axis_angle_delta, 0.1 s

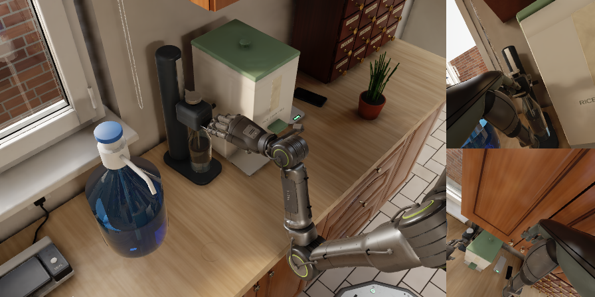R 590 -43 1753, 0 0 -100, 100 0 0, 114, tips 18 -13 147, 25 124 148, 5 125 149, -15 125 145, -33 123 122. L 688 222 1132, 60 -11 -80, -79 -23 -56, 114, tips 18 13 147, 25 -123 149, 5 -121 150, -15 -125 144, -33 -123 122. Camera 57 865 2015, 50 -48 -72, -69 -72 -1

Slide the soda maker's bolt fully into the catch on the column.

right position: 0.1 0.0 0.0
left position: -0.5 -0.1 0.3; rotation: -0.87 0.44 -0.22 2.3; thumb: 0.0 0.0 0.0; index: 0.0 -0.1 0.0; middle: 0.0 -0.2 -0.1; ring: 0.0 0.1 0.0; little: 0.0 0.0 0.0
